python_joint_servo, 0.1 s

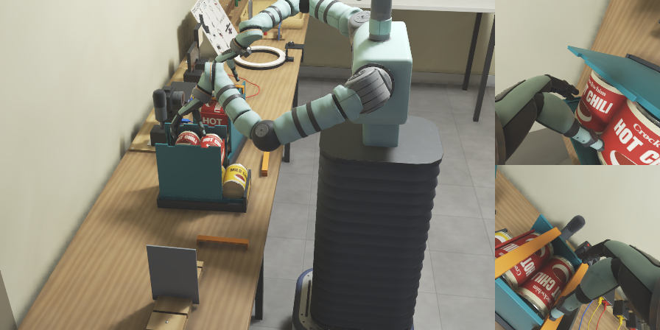R joints 82 67 -78 110 -143 76 -131, 528 -206 271, 0 0 -100, 100 0 0, 81, tips 13 -10 103, 18 89 104, 3 90 105. L joints 60 19 -35 80 61 -137 80, 572 147 233, -15 45 -88, -99 -6 14, 78, tips 13 6 105, 18 -84 105, 3 -84 106. Torso joints 330. Base. Camera 130 1790 1177, 13 -84 -53, -99 -15 -1
right.servo_j([1.426, 1.176, -1.363, 1.922, -2.497, 1.330, -2.288])
right.gripper.move(0.081)
right.move_thumb(0.013, -0.010, 0.103)
right.move_index(0.018, 0.089, 0.104)
right.move_middle(0.003, 0.090, 0.105)
left.servo_j([1.044, 0.329, -0.610, 1.391, 1.072, -2.384, 1.390])
left.gripper.move(0.078)
left.move_thumb(0.013, 0.006, 0.105)
left.move_index(0.018, -0.084, 0.105)
left.move_middle(0.003, -0.084, 0.106)
torso.move(0.330)
base.move(0.000, 0.000, 0.000)

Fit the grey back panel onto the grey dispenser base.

left.servo_j([1.055, 0.321, -0.591, 1.394, 1.090, -2.422, 1.399])
left.move_thumb(0.013, 0.005, 0.105)
base.move(0.000, 0.000, 0.001)
